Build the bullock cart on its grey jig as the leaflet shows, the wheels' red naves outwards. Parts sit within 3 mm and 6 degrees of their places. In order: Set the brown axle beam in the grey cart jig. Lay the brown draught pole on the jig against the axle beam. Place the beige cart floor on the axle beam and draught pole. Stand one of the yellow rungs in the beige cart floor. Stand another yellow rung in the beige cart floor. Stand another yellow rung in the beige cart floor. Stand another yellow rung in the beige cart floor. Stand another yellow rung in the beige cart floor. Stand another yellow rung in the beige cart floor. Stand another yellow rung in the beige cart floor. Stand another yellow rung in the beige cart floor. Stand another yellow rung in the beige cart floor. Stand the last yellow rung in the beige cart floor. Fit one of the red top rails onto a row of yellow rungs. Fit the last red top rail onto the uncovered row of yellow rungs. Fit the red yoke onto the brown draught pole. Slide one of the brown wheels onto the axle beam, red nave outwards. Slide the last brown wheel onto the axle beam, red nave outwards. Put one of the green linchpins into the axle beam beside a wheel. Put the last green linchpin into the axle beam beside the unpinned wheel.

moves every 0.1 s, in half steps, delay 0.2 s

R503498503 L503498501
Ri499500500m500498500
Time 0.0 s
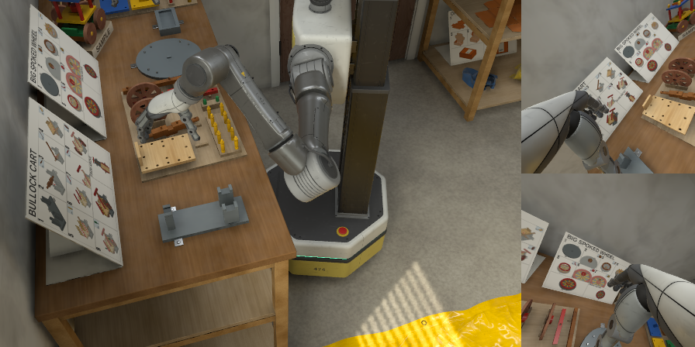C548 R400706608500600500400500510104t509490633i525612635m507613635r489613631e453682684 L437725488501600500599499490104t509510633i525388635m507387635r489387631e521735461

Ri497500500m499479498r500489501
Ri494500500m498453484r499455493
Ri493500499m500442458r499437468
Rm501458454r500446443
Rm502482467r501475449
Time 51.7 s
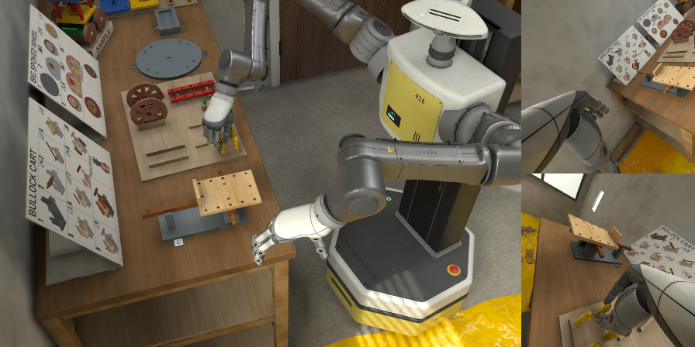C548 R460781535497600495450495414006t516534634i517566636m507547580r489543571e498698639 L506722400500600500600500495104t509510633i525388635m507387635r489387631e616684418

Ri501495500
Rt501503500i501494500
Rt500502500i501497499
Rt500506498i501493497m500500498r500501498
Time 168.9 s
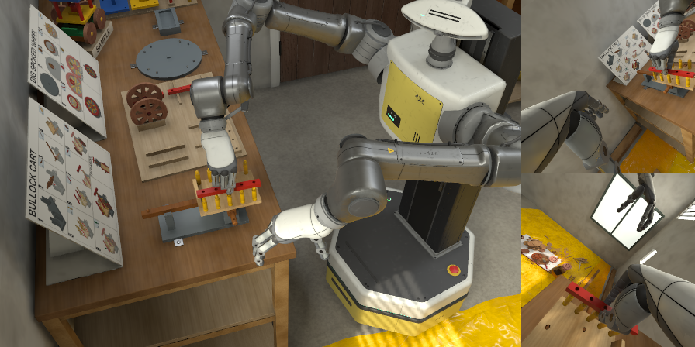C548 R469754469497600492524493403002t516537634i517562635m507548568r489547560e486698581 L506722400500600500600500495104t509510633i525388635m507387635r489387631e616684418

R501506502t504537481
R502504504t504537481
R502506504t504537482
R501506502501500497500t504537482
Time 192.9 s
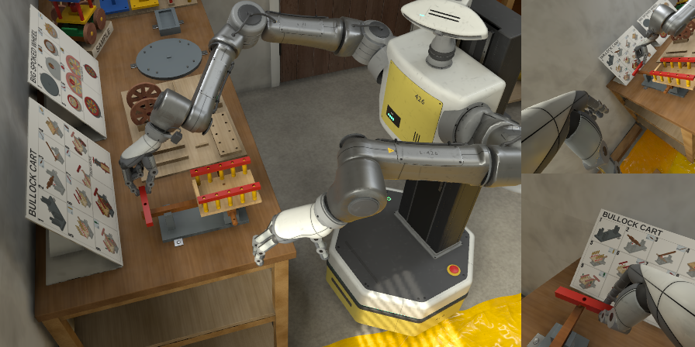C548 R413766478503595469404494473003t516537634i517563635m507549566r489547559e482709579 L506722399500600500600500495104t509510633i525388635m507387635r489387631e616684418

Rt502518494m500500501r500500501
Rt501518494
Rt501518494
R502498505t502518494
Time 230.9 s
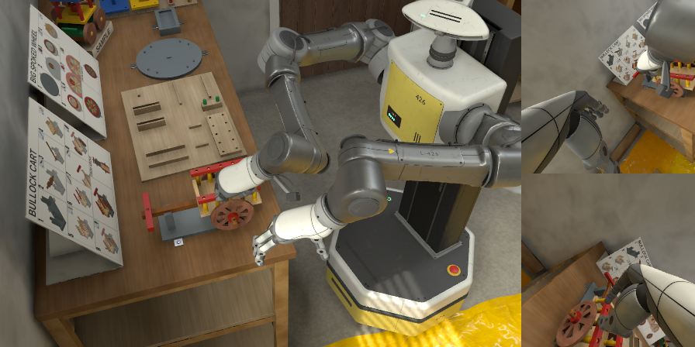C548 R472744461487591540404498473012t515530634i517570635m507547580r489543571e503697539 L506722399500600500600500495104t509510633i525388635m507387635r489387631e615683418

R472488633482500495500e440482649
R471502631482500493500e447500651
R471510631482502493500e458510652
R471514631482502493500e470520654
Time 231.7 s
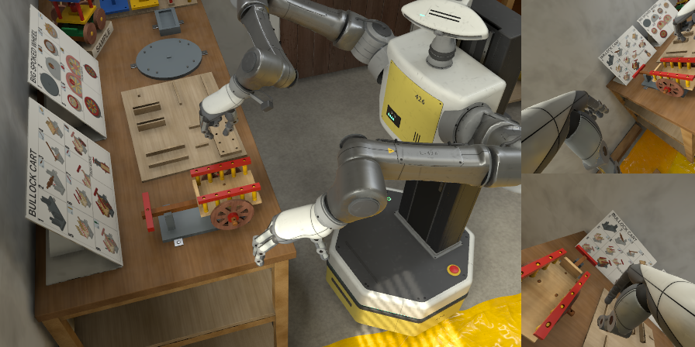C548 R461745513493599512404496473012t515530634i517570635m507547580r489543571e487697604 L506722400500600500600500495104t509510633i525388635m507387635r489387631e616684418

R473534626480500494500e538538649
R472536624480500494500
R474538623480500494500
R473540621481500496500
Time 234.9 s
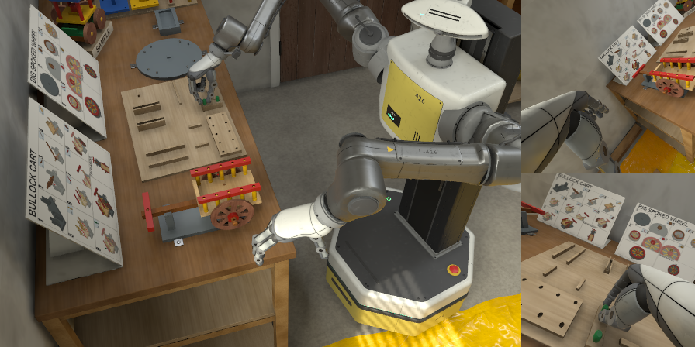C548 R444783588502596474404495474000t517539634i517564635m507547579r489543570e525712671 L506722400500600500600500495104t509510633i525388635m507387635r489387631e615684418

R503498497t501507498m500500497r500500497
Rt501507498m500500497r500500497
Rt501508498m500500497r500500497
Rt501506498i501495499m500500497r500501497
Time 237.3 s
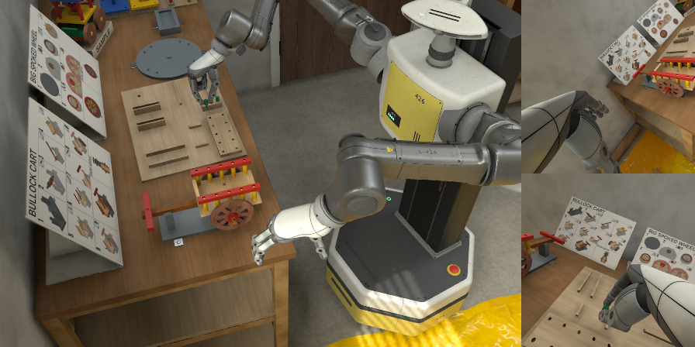C548 R450760554502597474404495474000t517540634i517564635m507547572r489545564e508710657 L506722400500600500600500495104t509510633i525388635m507387635r489387631e615684418

R528484371t501507498m500501497r500500498e424496394
R528486371t501507498r500500498
R529492373i501493498
R527500379
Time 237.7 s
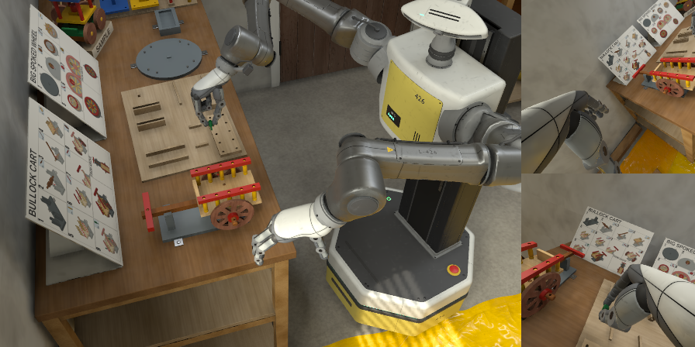C548 R456756526502596474404495473000t517540634i517563635m507548570r489546562e492710636 L506722400500600500600500495104t509510633i525388635m507387635r489387631e615684418

R525504388e459504387
R520512417e473506414
R514520448e483512442
R507524477
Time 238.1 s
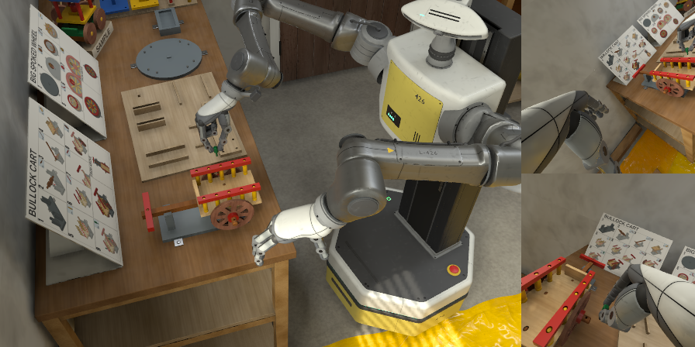C548 R460758503502596474404495473000t517540634i517563635m507548569r489546561e483710614 L506722399500600500600500495104t509510633i525388635m507387635r489387631e616684418

R502524495t501505499i501495499
R501518502t500504499i500496499m500499501r500500502
R502512504m500499502r500499503
R502506504m500499503
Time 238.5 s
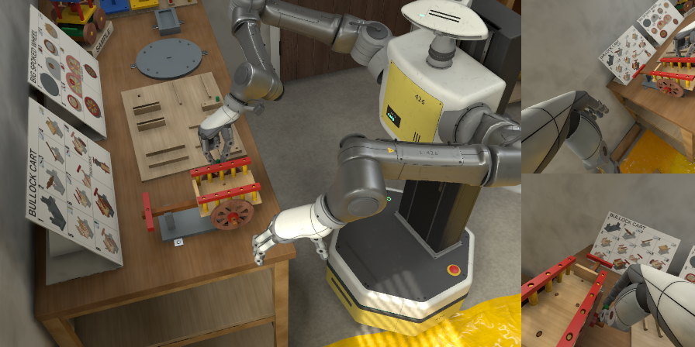C548 R461763500502596473404495473001t517539634i517564636m507548570r489546562e482713610 L506722400500600500600500495104t509510633i525388635m507387635r489387631e616684418

R501502502
hold
hold
hold
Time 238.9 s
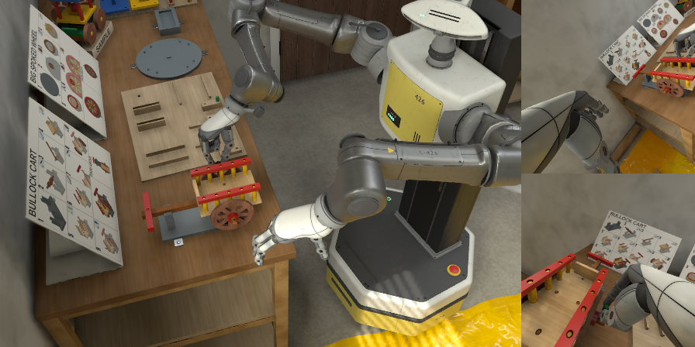C548 R461764500502596473404495473000t517539634i517564636m507547572r489545564e482714610 L506722400500600500600500495104t509510633i525388635m507387635r489387631e616684418

hold
R502498504
hold
hold
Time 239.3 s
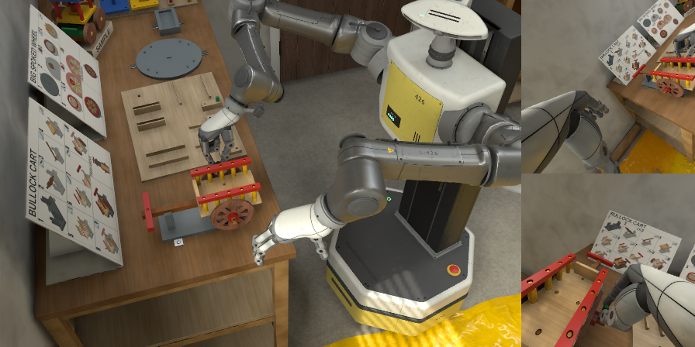C548 R461764500502596473404495473000t517539634i517564636m507547572r489545564e482714611 L506722400500600500600500495104t509510633i525388635m507387635r489387631e616684418

hold
R502500505497502499500
R503500507494502501500
R502502505
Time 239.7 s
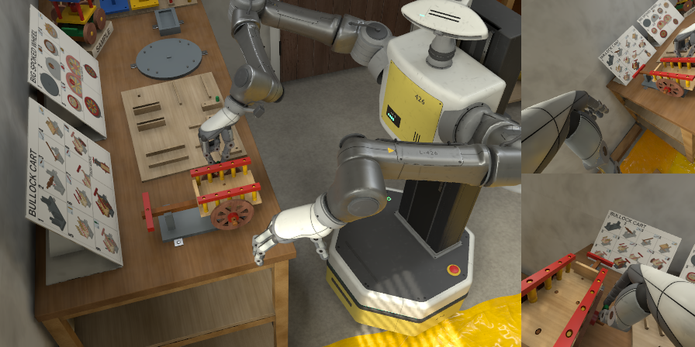C548 R461764500502596473404495474000t517539634i517564636m507547572r489545564e482714611 L506722400500600500600500495104t509510633i525388635m507387635r489387631e616684418

R502506504
R501508502
R503508501
R503506501
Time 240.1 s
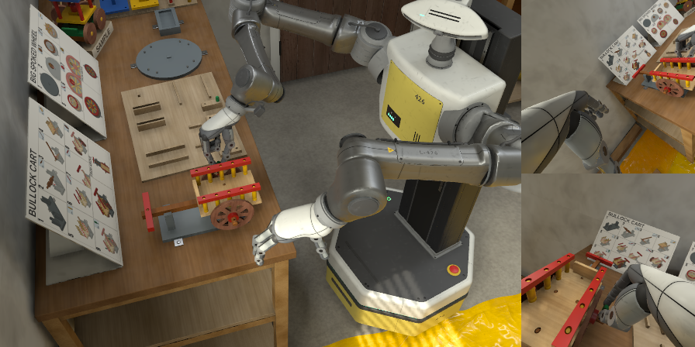C548 R461765500502596471404494474000t517539634i517564636m507547572r489545564e482716612 L506722400500600500600500495104t509510633i525388635m507387635r489387631e616684418

R501506502
hold
hold
hold
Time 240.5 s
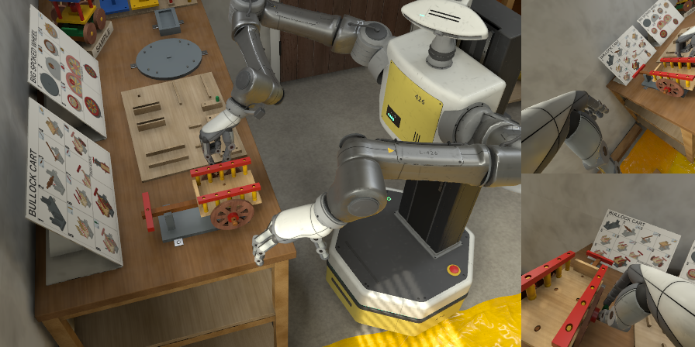C548 R461767500502596471404494474000t517539634i517564636m507547572r489545564e481716612 L506722400500600500600500495104t509510633i525388635m507387635r489387631e616684418

R503506501
R503514501499500498500
R501516502
R501514502
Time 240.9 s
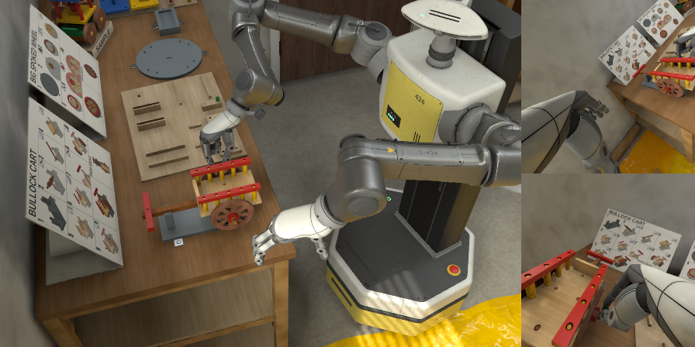C548 R461768500502596471404494474000t517539634i517564636m507547572r489545564e481717612 L506722400500600500600500495104t509510633i525388635m507387635r489387631e616684418

R503508503
hold
R501498502
hold
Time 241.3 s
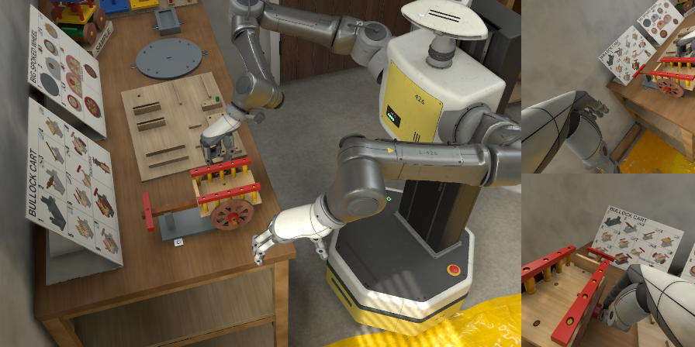C548 R462770500502595470404494474000t517539634i517564636m507547572r489545564e481719612 L506722400500600500600500495104t509510633i525388635m507387635r489387631e616684418

Rt500503499i500497499m500500501r500500501
Rt500501500i500499500
Rt500499500i500501500m500500499r500500499
Rm500500499r500500499
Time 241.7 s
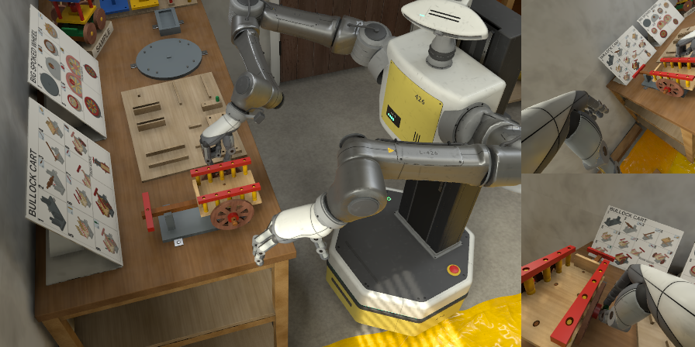C548 R461770500502595470404494474001t517539634i517564636m507547573r489545565e481719612 L506722400500600500600500495104t509510633i525388635m507387635r489387631e616684418

Rt500499500i500501500
Rt500499500i500501500
Rt499497500i499503500
Rt499494500i499505500m500500502r500499502
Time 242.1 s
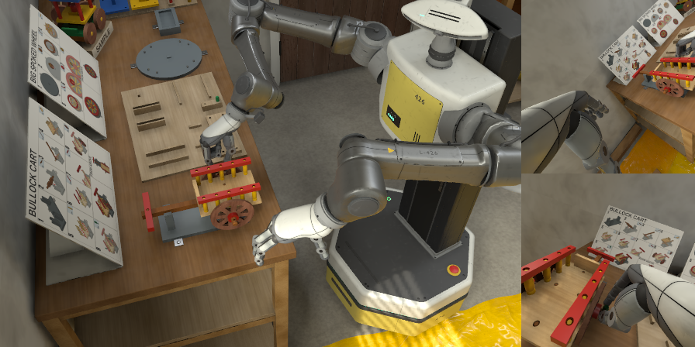C548 R461770500502595470404494474003t516537634i517565636m507547572r489545564e481719612 L506722400500600500600500495104t509510633i525388635m507387635r489387631e616684418

Rr500499505
Rm499500502r500499506
Rm499500502
Rm499500502
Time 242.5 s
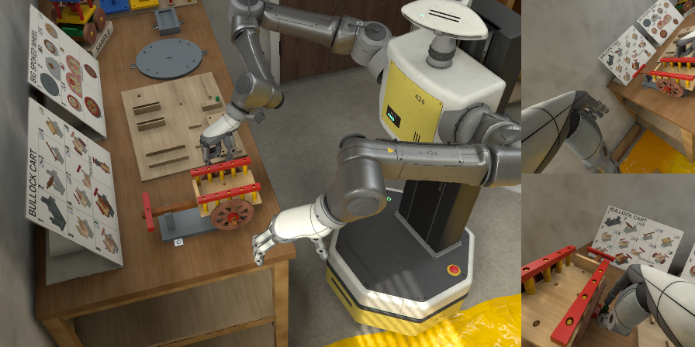C548 R461770500502595470404494474011t515532634i516570636m507547574r489544568e481719612 L506722400500600500600500495104t509510633i525388635m507387635r489387631e616684418

R501496502m500500502r500500501
R502486505m500500502r500500501
R501474513500498500500m500500502
R499464531503494501500m500500502e512474527
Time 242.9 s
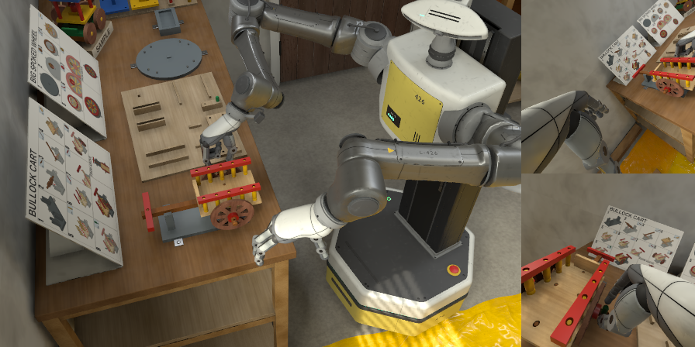C548 R461769501502595470404494474011t515532634i516570636m507547576r489543571e481718613 L506722400500600500600500495104t509510633i525388635m507387635r489387631e616684418

R497458552505490502500m500500502e520468546
R494464579511482504500m500500502e532470576
R493474602513472505500m500500502e543476597
R492486611516466506500
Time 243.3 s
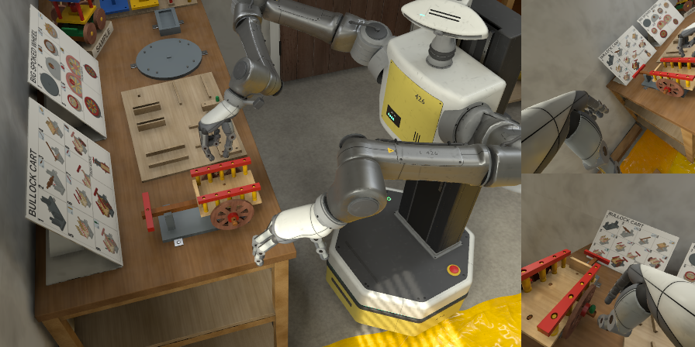C548 R460762511503597475406494467011t515532634i516570636m507547579r489544571e486712623 L506722399500600500600500495104t509510633i525388635m507387635r489387631e616684418

R492492611517464508500
R493500606517462510500
R493504602518462512500
R495506601519460513500
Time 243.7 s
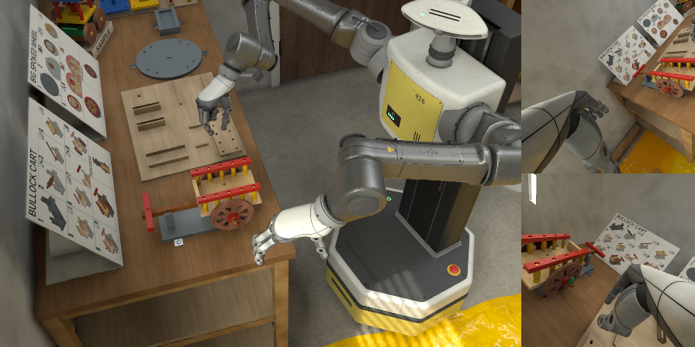C548 R459761534502599487418494443011t515532634i516570636m507547580r489544571e497710644 L506722400500600500600500495104t509510633i525388635m507387635r489387631e616684418

R495508601517460514500
R495512601515460515500
R495518601514460518500
R495522603513462518500
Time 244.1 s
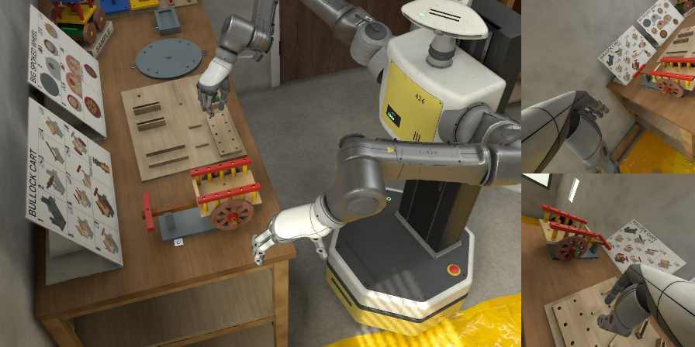C548 R457763556493600498439494421011t515532634i516570636m507547580r489544571e511709659 L506722400500600500600500495104t509510633i525388635m507387635r489387631e615684418

R496526605510464517500
R496534605509466516500
R495542601507470515500
R496548579505478511500
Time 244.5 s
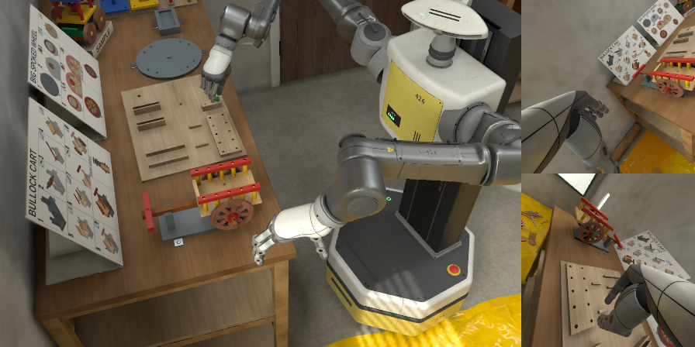C548 R455769578480598502463494407011t515532634i516570636m507547580r489544571e526709671 L506722400500600500600500495104t509510633i525388635m507387635r489387631e615684418

R497550552503486507500
R500542524
R501532508503498501500
R502522499
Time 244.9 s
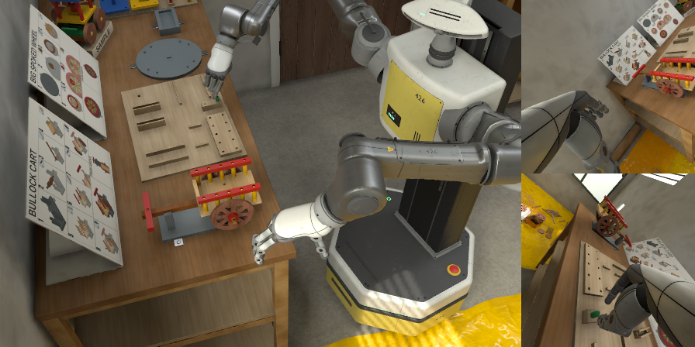C548 R454779591474597501474494404011t515532634i516570636m507547580r489544571e532709674 L506722400500600500600500495104t509510633i525388635m507387635r489387631e615684418

R502516499
R504508500
hold
R502498499
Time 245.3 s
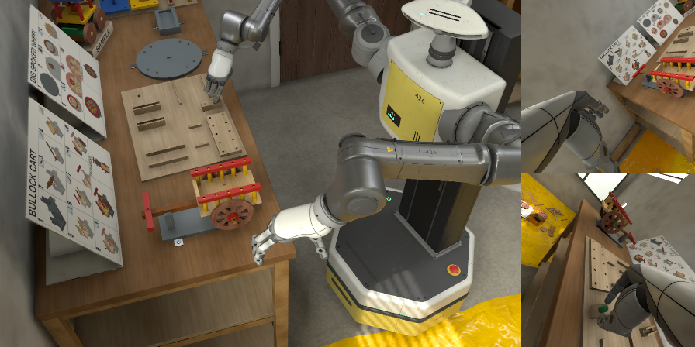C548 R454783591474596502475495403011t515532634i516570636m507547580r489544571e531709674 L506722400500600500600500495104t509510633i525388635m507387635r489387631e615684418

hold
Rt500502500i500497500
Rt501505500i501494500
R502496499t501505500i501493500
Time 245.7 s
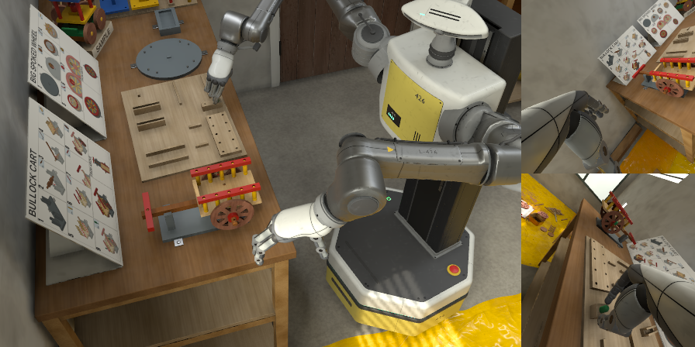C548 R454783591474596502475495403010t515532634i516570636m507547580r489544571e531709674 L506722400500600500600500495104t509510633i525388635m507387635r489387631e615684418

Rt501505500i501493500
Rt501505500i501494500
R502498499i501493500
Rt500503499i500495498
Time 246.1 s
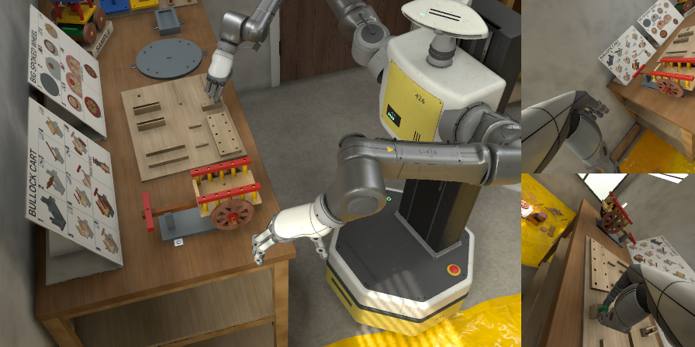C548 R454783590474596502475495403002t516537635i517563636m507547580r489544571e531709674 L506722400500600500600500495104t509510633i525388635m507387635r489387631e615684418

Rt500507497i501491496m500500497r500500497
Rt501508497
Rt501511497i501491497m500500496r500500497
Rt501511498m500500497r500500497
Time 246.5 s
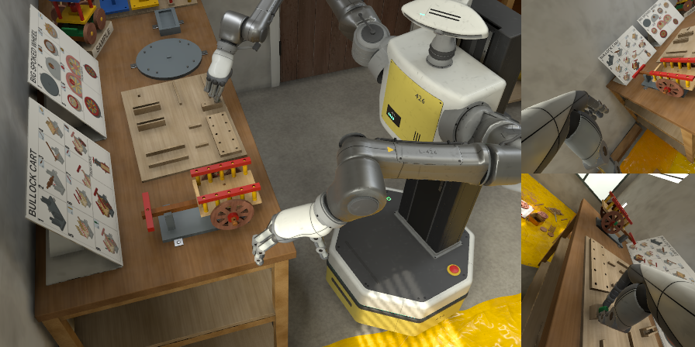C548 R454783590474596502475495403001t516537634i517561635m507547578r489544569e531709674 L506722400500600500600500495104t509510633i525388635m507387635r489387631e615684418

Rt501510498m500500497r500500497
Rt501509497i502490497m500500497r500500497
R502498499t501509497m500500497r500501497
R501498497
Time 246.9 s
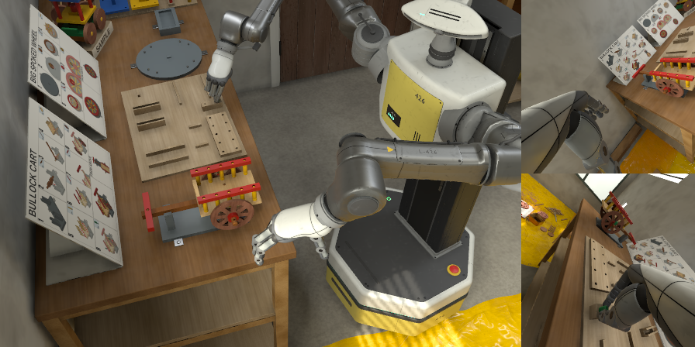C548 R454783590474596502475495403000t516538635i517561636m507547574r489544565e531709674 L506722400500600500600500495104t509510633i525388635m507387635r489387631e615684418

Rt501509498m500500497r500501497
hold
Rt501509497m500500497r500501498
hold
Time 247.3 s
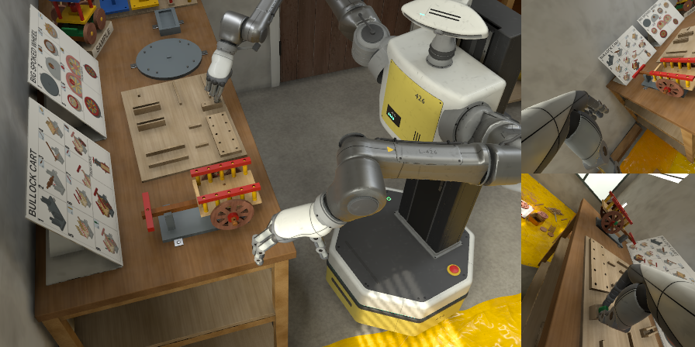C548 R454783590474596502475495403000t516538635i518561636m507547571r489545562e531709674 L506722400500600500600500495104t509510633i525388635m507387635r489387631e615684418

R504492498
R504480500
R503464501
R502452499
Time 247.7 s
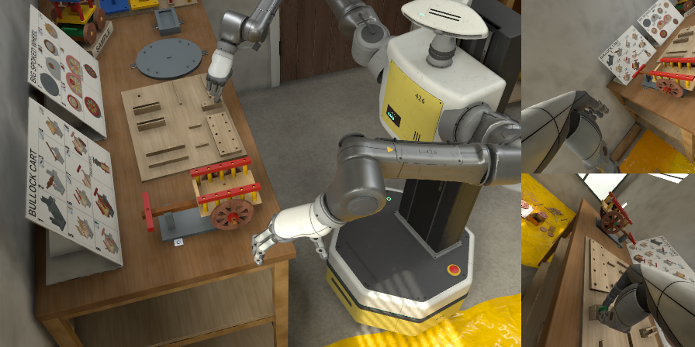C548 R454782590474596502475495403000t516538634i518561636m507547569r489546561e531709674 L506722400500600500600500495104t509510633i525388635m507387635r489387631e615684418

R504438489
R506430473500504500500
R508424448500508500500
R513422420500512500500
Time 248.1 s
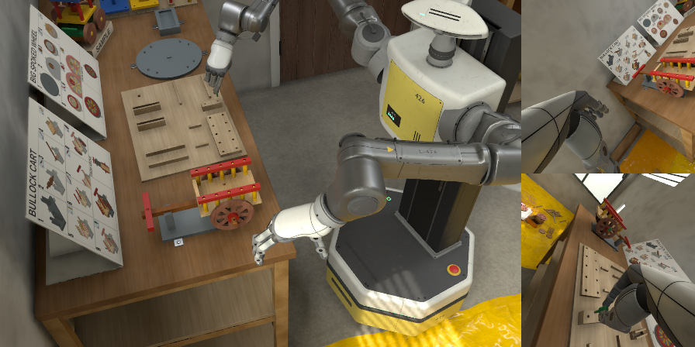C548 R454770588473596502474494404000t516538634i518561636m507547569r489546561e533708674 L506722400500600500600500495104t509510633i525388635m507387635r489387631e615684418

R516424399500514500500
R518432387500516500500e424490448
R519440384500518500500e418484434
R520442382500520500500
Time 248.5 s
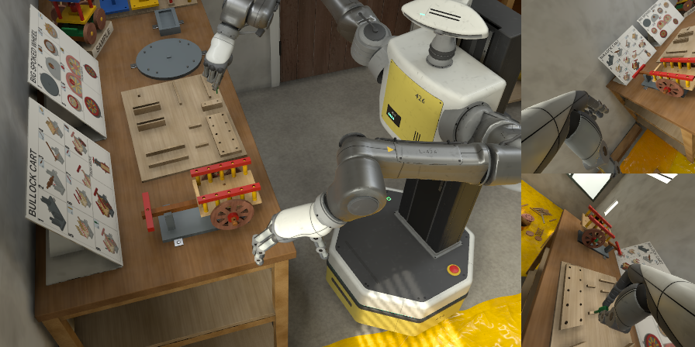C548 R457755568475597505464495407000t516538634i518561636m507547569r489546561e521707667 L506722400500600500600500495104t509510633i525388635m507387635r489387631e615684418

R520450384500522500500
R520454382499522503500
R519458380499522503500
R519462380498522501500
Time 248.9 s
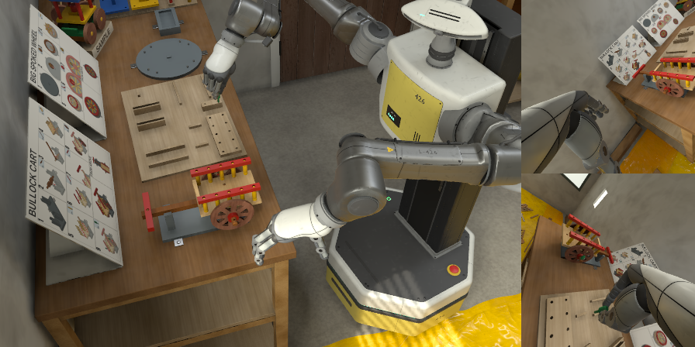C548 R460744544475597509450495414000t516538634i518561636m507547569r489546561e503703648 L506722400500600500600500495104t509510633i525388635m507387635r489387631e615684418

R521464379498522501500e443468368
R521468379500524500500e456464362
R521472379501524502500e468466354
R520478377501522502500e478474352
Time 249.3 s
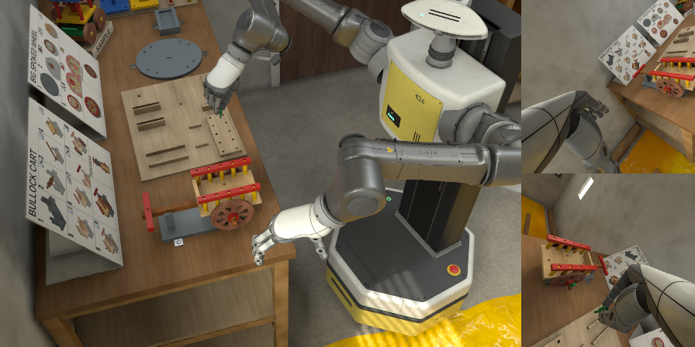C548 R464736518478597513436495424000t516538634i518561636m507547569r489546561e491696621 L506722400500600500600500495104t509510633i525388635m507387635r489387631e615684418

R519484376499522503500e491478351
R519490376499522503500e501484351
R520500377498520501500e509494354
R520512377498518501500e517504357
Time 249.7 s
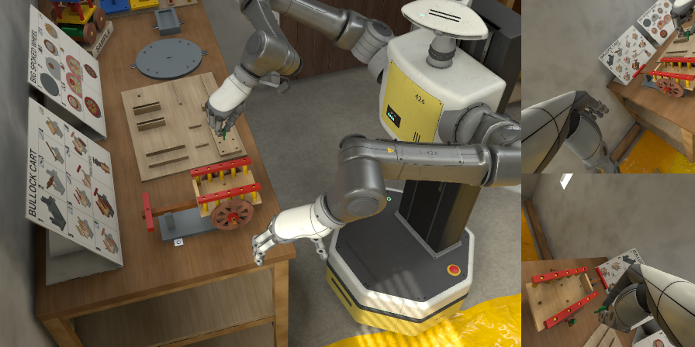C548 R468733491480596517424496435000t516538634i518561636m507547569r489546561e489690589 L506722399500600500600500495104t509510633i525388635m507387635r489387631e616684418

R516530383499516503500e523516365
R515550395499514503500e523530376
R512570418498512501500e514542404
R506588449498508501500e502552436
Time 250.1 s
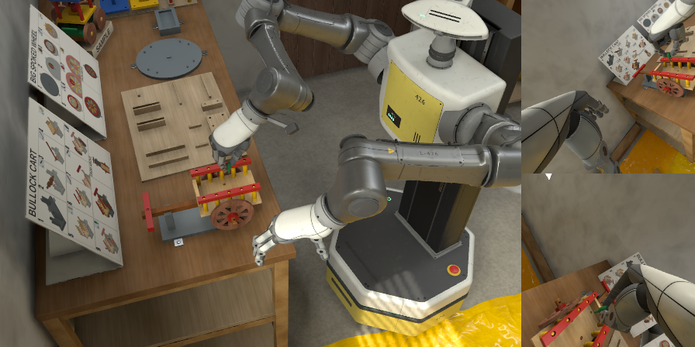C548 R472739466482596520416496446000t516538634i518561636m507547569r489546561e493693560 L506722399500600500600500495104t509510633i525388635m507387635r489387631e616684418

R501590478498506501500e493552464
R498580496498502501500e488546483
R499558503
R500540504
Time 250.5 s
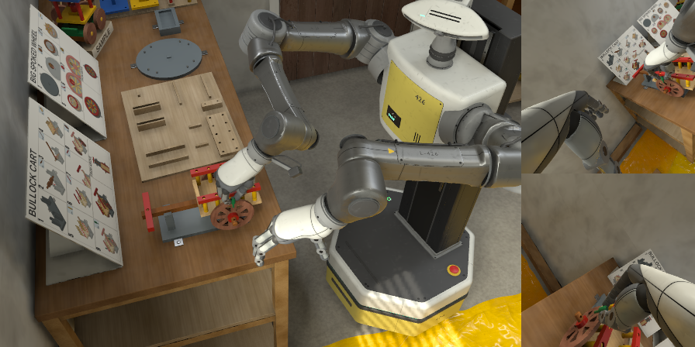C548 R472756458483596520414495450000t516538634i518561636m507547569r489546561e493702551 L506722399500600500600500495104t509510633i525388635m507387635r489387631e616683418

R502524504
R502516504
R502508504
hold
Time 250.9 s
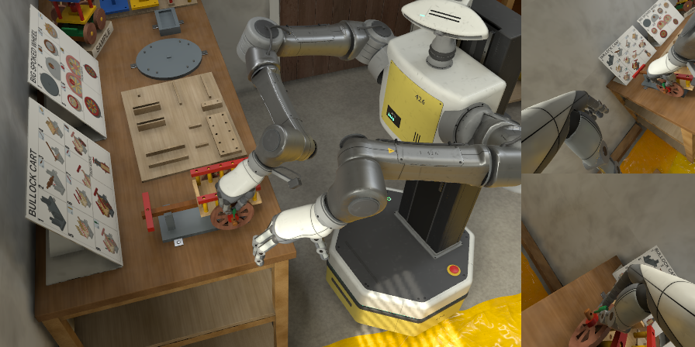C548 R472763459483596520414495450000t516538634i518561636m507547569r489546561e492705551 L506722399500600500600500495104t509510633i525388635m507387635r489387631e616684418

R501500502t503510497i501491497m500501499r500501500
hold
hold
Rt503510498
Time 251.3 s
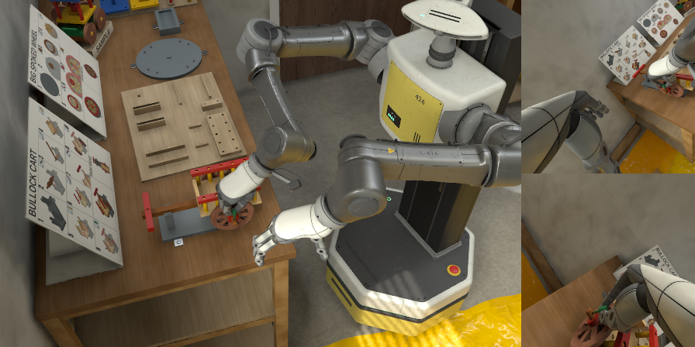C548 R472764458483596520414495450001t516538634i518561636m507548568r489546561e492706551 L506722399500600500600500495104t509510633i525388635m507387635r489387631e616684418

hold
R501498506
hold
hold
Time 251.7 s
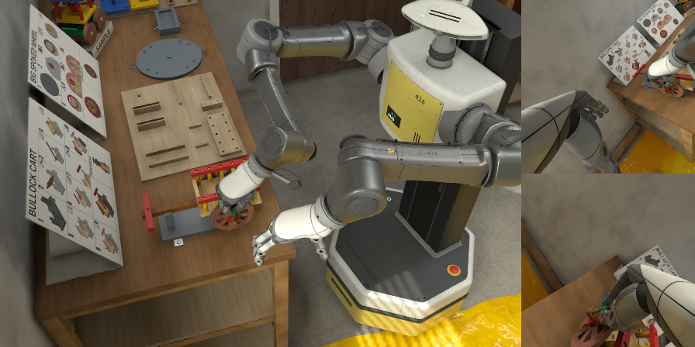C548 R472764459483596520414495450001t516538635i518561636m507548568r489547561e491706551 L506722399500600500600500495104t509510633i525388635m507387635r489387631e616684418

hold
R499498503500500496500
R497498503502500490500t503510497
R497500503
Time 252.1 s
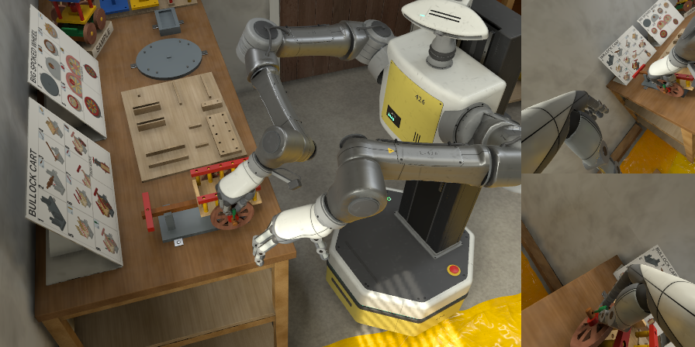C548 R472764459484597520414496450001t516538635i518561636m507548568r489547561e491706551 L506722399500600500600500495104t509510633i525388635m507387635r489387631e616684418

R499504503t503510497
R501506502t503510497
R502506504t503510497
R502506504t503510497
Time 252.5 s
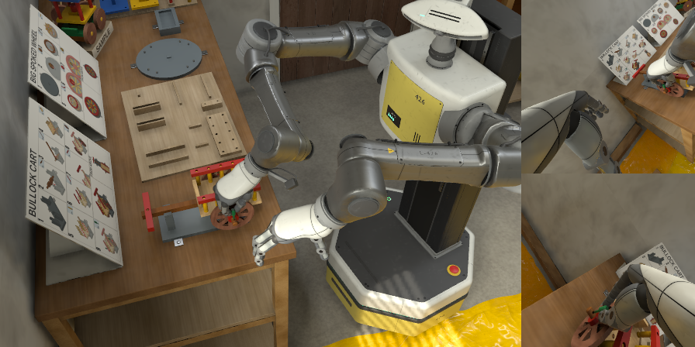C548 R472765459487597521414499450000t516538635i518561636m507548568r489547561e491707551 L506722399500600500600500495104t509510633i525388635m507387635r489387631e616684418

R502506504t503509497
R501504502t503509497
Rt503510497
Rt503510497
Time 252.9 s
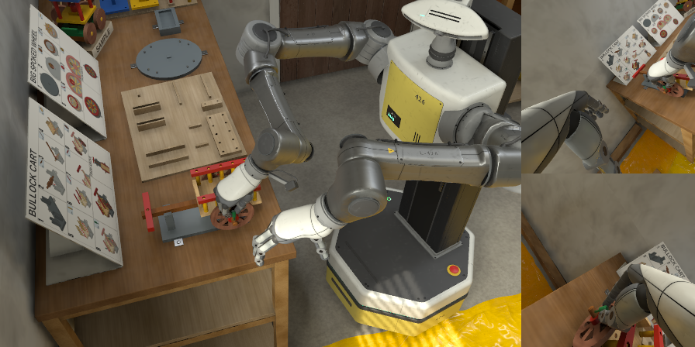C548 R472766459487597521414499450001t516538634i518561636m507548568r489547561e491708551 L506722399500600500600500495104t509510633i525388635m507387635r489387631e616684418

Rt503510497
R502498504t503510497
R502504504t503510497
R502512504499500503500t503510497
